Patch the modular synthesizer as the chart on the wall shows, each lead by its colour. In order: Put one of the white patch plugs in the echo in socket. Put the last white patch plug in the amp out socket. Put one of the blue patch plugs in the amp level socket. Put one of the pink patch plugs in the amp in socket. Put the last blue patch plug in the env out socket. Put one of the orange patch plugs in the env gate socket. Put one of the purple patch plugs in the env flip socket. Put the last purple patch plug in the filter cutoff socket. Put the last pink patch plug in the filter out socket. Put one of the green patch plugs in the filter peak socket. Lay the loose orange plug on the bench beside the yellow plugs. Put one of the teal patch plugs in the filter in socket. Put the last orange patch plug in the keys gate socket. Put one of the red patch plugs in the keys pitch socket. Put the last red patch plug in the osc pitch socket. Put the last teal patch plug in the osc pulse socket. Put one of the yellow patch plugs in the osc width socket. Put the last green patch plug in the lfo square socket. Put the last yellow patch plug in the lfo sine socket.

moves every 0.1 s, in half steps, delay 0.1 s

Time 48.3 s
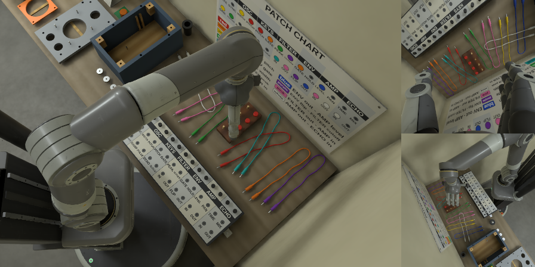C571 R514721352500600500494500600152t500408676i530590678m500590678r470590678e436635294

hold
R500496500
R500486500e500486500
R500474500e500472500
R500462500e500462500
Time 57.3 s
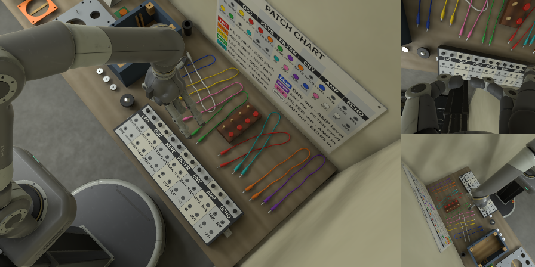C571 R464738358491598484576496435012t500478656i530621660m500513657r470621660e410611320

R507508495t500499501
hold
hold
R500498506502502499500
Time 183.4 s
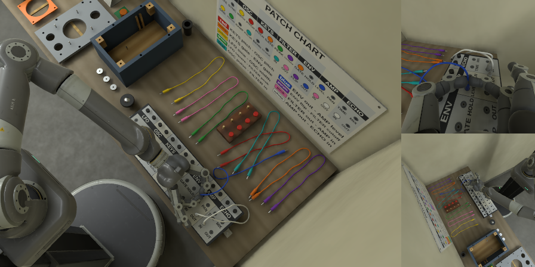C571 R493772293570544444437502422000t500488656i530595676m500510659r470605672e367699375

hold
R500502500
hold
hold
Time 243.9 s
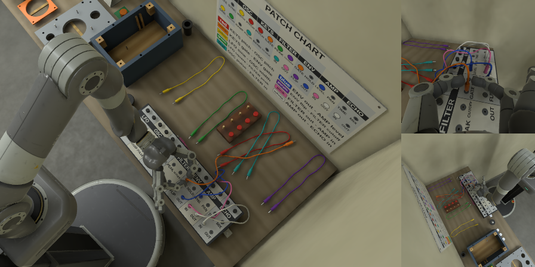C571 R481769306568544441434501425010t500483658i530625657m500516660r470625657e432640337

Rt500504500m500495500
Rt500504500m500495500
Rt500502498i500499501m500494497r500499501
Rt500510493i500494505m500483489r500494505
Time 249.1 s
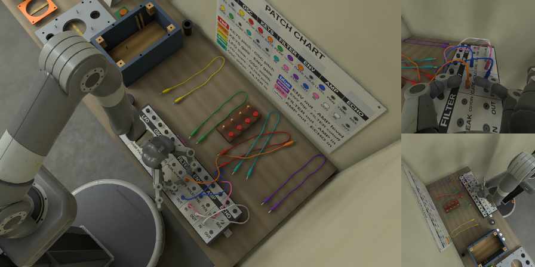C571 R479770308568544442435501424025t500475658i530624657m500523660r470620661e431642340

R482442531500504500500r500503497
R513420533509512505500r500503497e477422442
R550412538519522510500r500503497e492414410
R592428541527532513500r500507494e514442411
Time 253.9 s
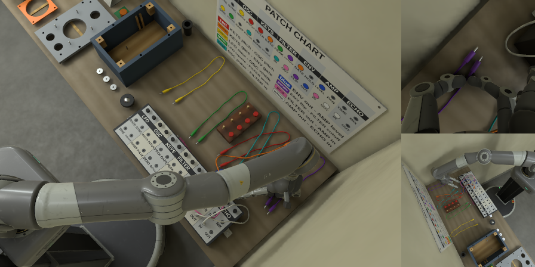C571 R554791297490596475401493513001t500484657i530625657m500508660r470625657e472695282

Rt500504501m500495500
Rt500505500
Rt500501499m500497498
Rt500505497i500497503m500490494r500496503
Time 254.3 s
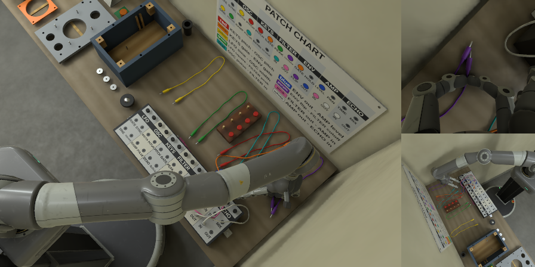C571 R554790297490596475401493513000t500487658i530625657m500507662r470625657e472695282

Rt500509494i500494505m500484489r500493506
Rt500512493i500493506m500479486r500493506
R499504503i500492506r500492506
R499500503i500492506r500492506
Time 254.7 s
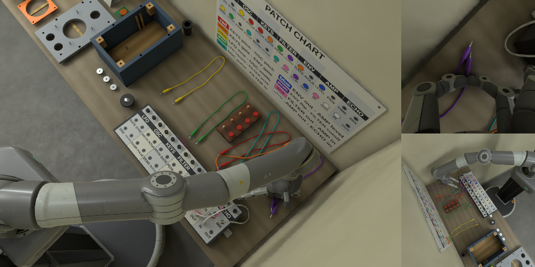C571 R554791297490596475401493513000t500487658i530619662m500506661r470618662e472695282

R499496503i500492506r500492506
R498486501i500492505r500492505e499492487
R500476500t500512493i500492505r500492505e501490487
R502466499t500511494i500492505m500482488r500492505e501482491
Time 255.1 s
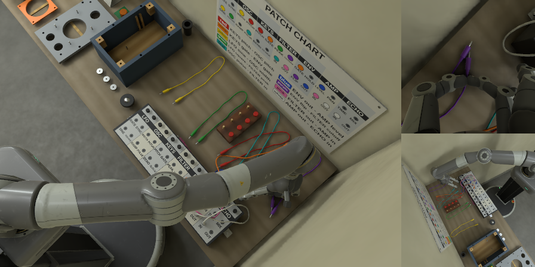C571 R553789298489596475401492512000t500487658i530608669m500506661r470609669e472695281

R500460500t500508496i500492505m500487492r500492505e500476489
R498460501500502500500t500506497i500491504m500489494r500492505
R500466500i500494503m500489493r500494503
R500480500i500495502
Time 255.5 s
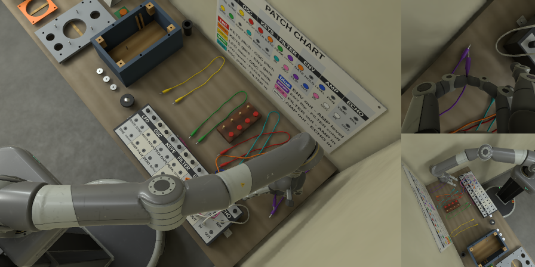C571 R553780298490596475401493513000t500486658i530598675m500506662r470600674e472690279

Rr500498501
Rr500497501
hold
hold
R490496491r500499500
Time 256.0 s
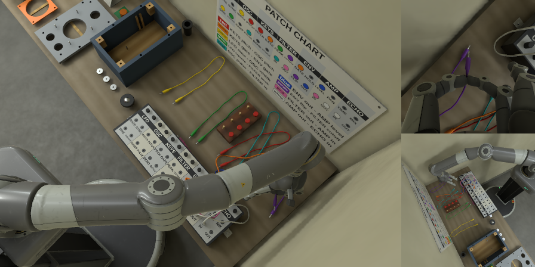C571 R553779297489596475401493513000t500486658i530595676m500506662r470596676e472689278

R481490480
R479478474504500500500t500507496m500488492
R482472481513500499500m500489493
R491468499523500497500t500508496m500487492
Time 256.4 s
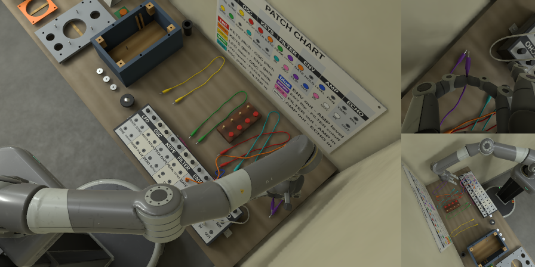C571 R550777294490597476401493513000t500486658i530595676m500506662r470594676e471683271

R499468520532500498500t500507496m500488492
R505478545536498499500t500508495m500486491
R508494568538498498500t500509494m500484489
R508502581536500499500t500506496i500499501m500489493
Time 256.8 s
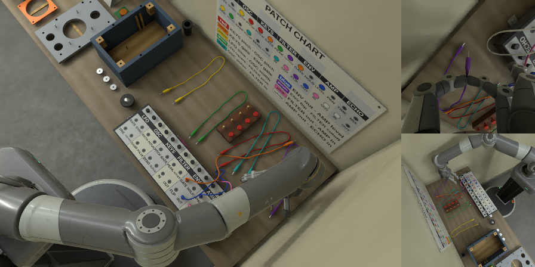C571 R550770299492600498401492511000t500487658i530595676m500506662r470594676e469678259

R508500581533500497500t500508496m500487492e501544487
R508504564527500498500t500507496m500488492r500499500e503546490
R507512538518500497500m500487492
R504532526i500499500m500488492
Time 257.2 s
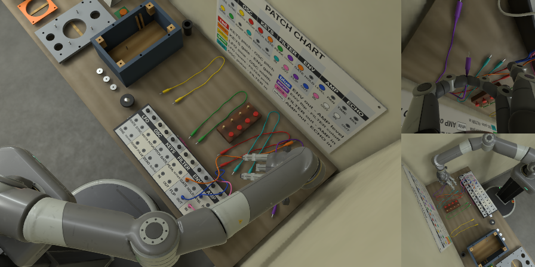C571 R552771316493597522401491508000t500487658i530594677m500506662r470594676e469685258

R500554522m500489493r500501500
R501560530i500500499
R503552535
R502536527i500501499m500487492
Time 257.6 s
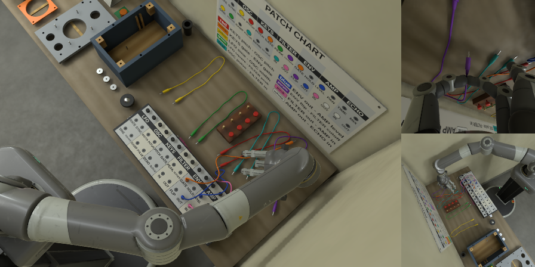C571 R552781322494597525401491508000t500487658i530593677m500506662r470594676e470692261

R500522515i500501500m500488492
R501508504m500489493
R501502502
hold
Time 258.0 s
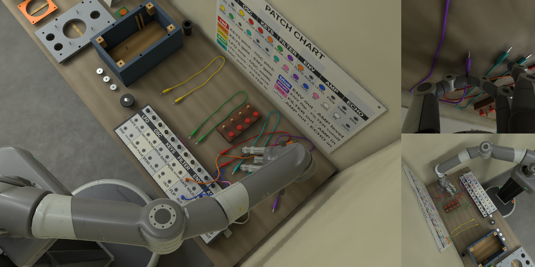C571 R553786326494597525401492508000t500487658i530594676m500506662r470594676e471696266

hold
hold
Rt500506496i500501500r500501500
Rt500502497i500509495m500496495r500509496
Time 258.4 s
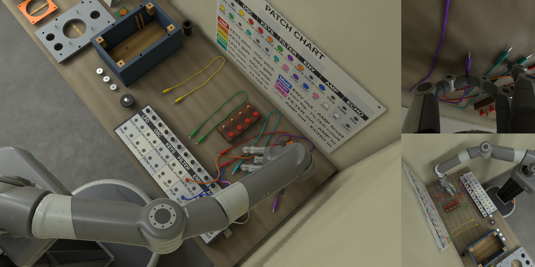C571 R553786326494597525401492508000t500487658i530594676m500506662r470594676e471696266

Rt500496499i500517491m500507498r500517491
Rt500492500i500527483m500513499r500522486
Rt500491501i500519487m500513500r500520486
Rt500494500i500512490r500514489
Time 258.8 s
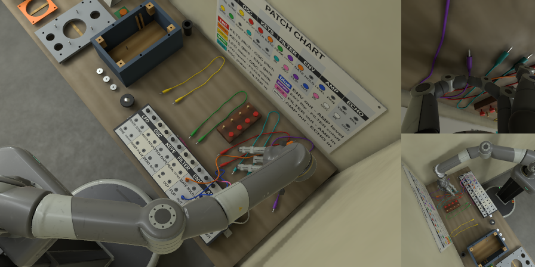C571 R553786326494597525401492508001t500485657i530607670m500509660r470607670e471696266

hold
Ri500503497m500501500
R500494500
R500470500i500503497
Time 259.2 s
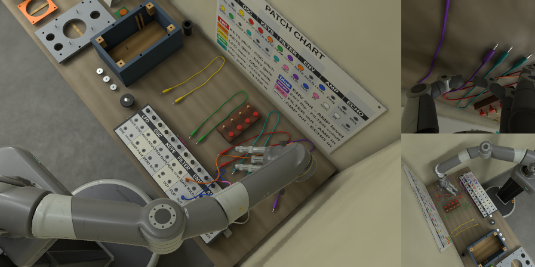C571 R553786326494597525401492508019t500478657i530619662m500520660r470624657e471696266

R500448500500498500500i500507494
R498440501495492493500
R496448501490486485500i500507493
R496464501483476474500i500503497
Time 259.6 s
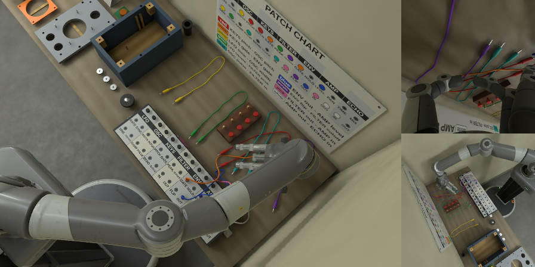C571 R553777326496597523400494505019t500477657i530622659m500520660r470624657e471689264

R497478503478468468500i500502498e493456477
R495486504478464466500i500503498
R494486502480462465500i500504496
R496484500481460464500i500502498
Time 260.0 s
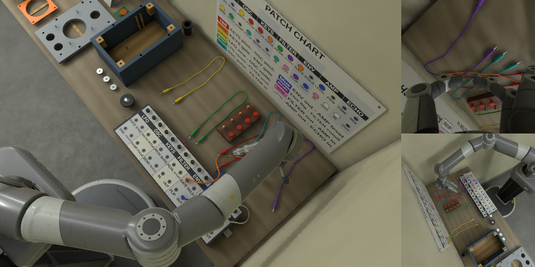C571 R552772326512599512402513486019t500477657i530622659m500520660r470624657e469678258

R496484501484460465500
R496486501485458467500
R496484500486456469500e486482465
R495484498488454470500
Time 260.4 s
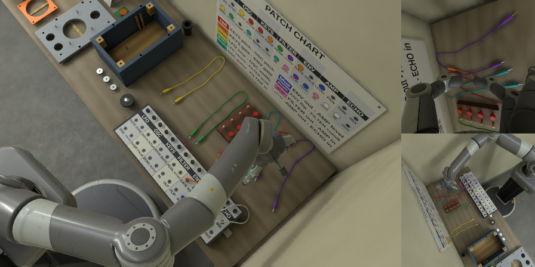C571 R552768327538592506421536450019t500477657i530625657m500520660r470624657e466670252

R497482499491454471500
R499482498491452473500t500501500
R499482498490452476500e479506448
R499482498491450478500e479512448
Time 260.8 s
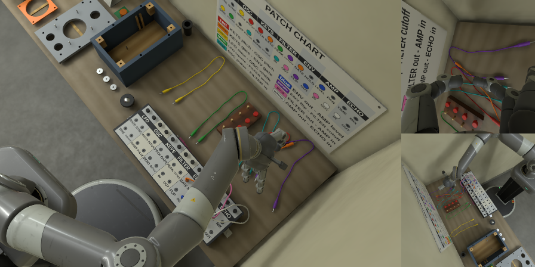C571 R552764326554583515454544423019t500477657i530625657m500520660r470624657e462667242

R499482498492448480500e479508452
R501482497490450480500e481502462
R499482498489450483500e481486473
R501482497488454487500e486472491
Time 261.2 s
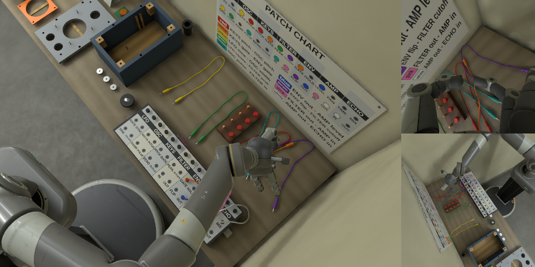C571 R552760326558575531494541409018t500478657i530625657m500520660r470624657e457669232

R501484497488460492500e490476496
R502488499489464494500
R500492500490468496500
R500496500490472497500
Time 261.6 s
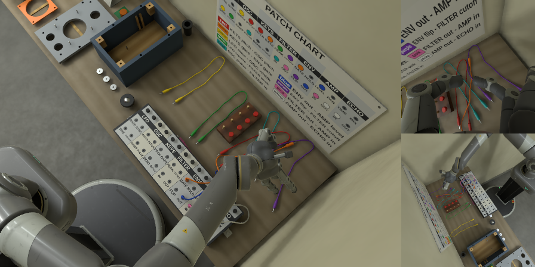C571 R552756326552574542527532409018t500478657i530625657m500520660r470624657e455664231

R501498502490472497500
R503502501488468496500
R503510501482460499500
R503516501474454500500
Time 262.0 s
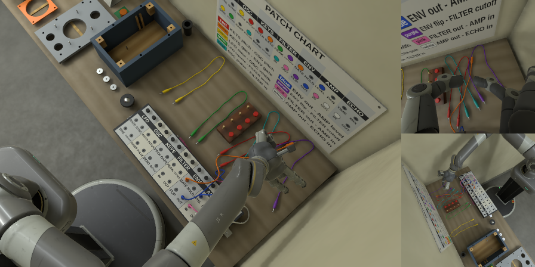C571 R552756327544577546548524415018t500478657i530625657m500520660r470624657e455671228

R501516504470450501500
R501514504468452502500
R501514504467454503500
R501514504465456503500
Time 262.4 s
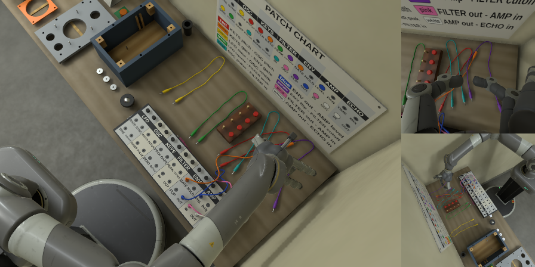C571 R552759327527587542576508435018t500478657i530625657m500520660r470624657e460679234

R502514506463460504500
R502514506459462506500
R502514506457464504500
R502512506455466505500
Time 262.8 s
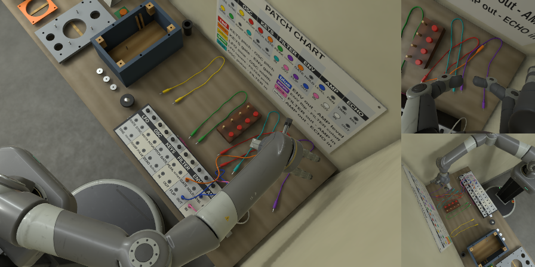C571 R552763327513597523593496462018t500478657i530625657m500520660r470624657e467679251

R502514506452468504500
R500516506449470503500
R500516506448474504500
R500514506451478502500
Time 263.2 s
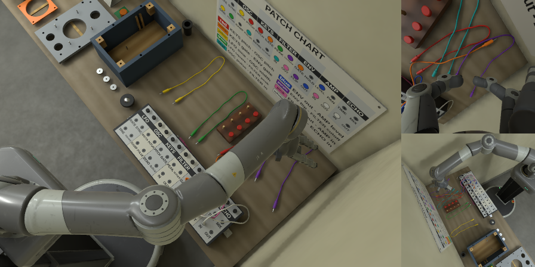C571 R552766328507599491599492490018t500478657i530625657m500520660r470624657e471679274

R500512506459484499500
R499508503471490497500
R500504500484496498500
hold
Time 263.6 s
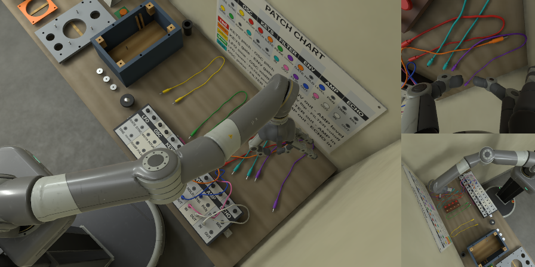C571 R552769328509592463600492505018t500478657i530625657m500520660r470624657e470684293

R500500500500500500500
hold
R496502495502508499500i500499501m500498499
R489512483502526499500t500503499i500496503m500495498r500497503
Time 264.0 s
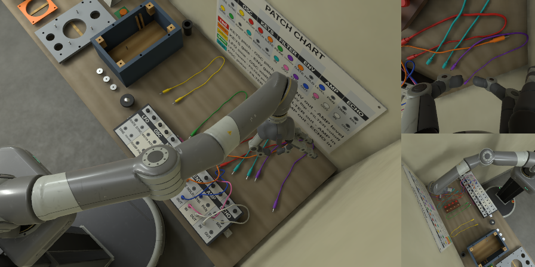C571 R552769328509592461600492506018t500478657i530625657m500520660r470624657e470684295

R482520471504544500500t500501500i500499500m500498499r500500501
R476528467506556500500t500504499i500496503m500495498r500496504
R476528467506556500500t500500501i500503498m500502502r500501499
R480526471504546500500m500502502
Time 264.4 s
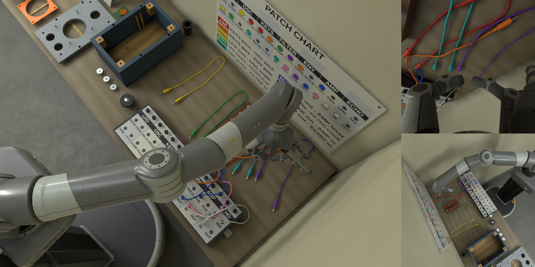C571 R548773323498593463597492475013t500480657i530622659m500516658r470623659e471686293

R488518481503532501500
R494508491r500503497
R497500499500504500500m500501500
Rr500503497
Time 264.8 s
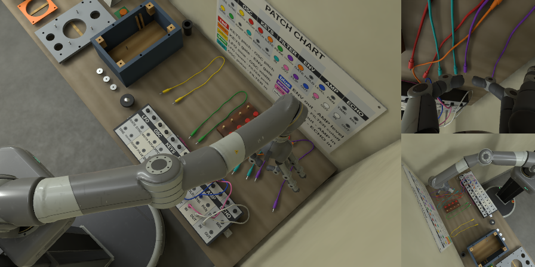C571 R545777319489594467587493452015t500480658i530625657m500518660r470622659e471688290

Rr500504496
R501508502
R500528504500498500500
R500544506
